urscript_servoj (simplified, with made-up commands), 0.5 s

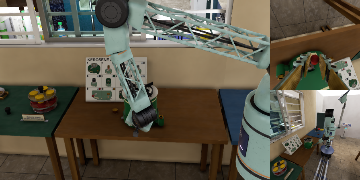R joints 2 68 129 57 -56 -126, 639 -255 85, 25 -70 -67, 90 -9 42, 29. Torso joints 271. Base. Camera 439 1021 1041, 13 -86 -50, -99 -12 -5
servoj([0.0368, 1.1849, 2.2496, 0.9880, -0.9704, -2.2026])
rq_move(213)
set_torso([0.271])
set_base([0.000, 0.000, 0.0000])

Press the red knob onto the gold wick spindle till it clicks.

servoj([0.0160, 1.2165, 2.2561, 1.0499, -1.0323, -2.3187])
rq_move(217)
set_base([0.000, 0.000, -0.0001])
